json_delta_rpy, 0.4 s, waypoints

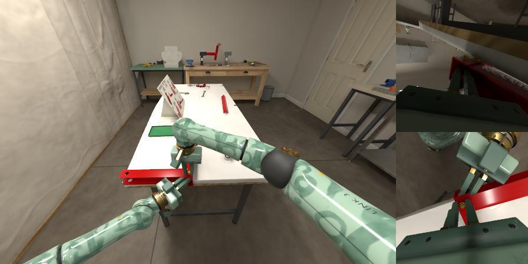R 534 39 82, -2 -3 -100, 11 99 -4, 17. L 532 44 42, 69 -72 2, 72 69 -4, 10. Base. Head 0 35. Camera 178 0 534, 82 0 -57, 0 -100 0

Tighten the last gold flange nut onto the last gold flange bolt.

{"right": {"position": {"x": 0.8, "y": -4.6, "z": -0.1}, "rotation": {"roll": 1.7, "pitch": 1.2, "yaw": 51.3}}, "left": {"position": {"x": -0.3, "y": -1.0, "z": -0.1}, "rotation": {"roll": 0.0, "pitch": 0.0, "yaw": -0.1}, "grip": 0.00}}
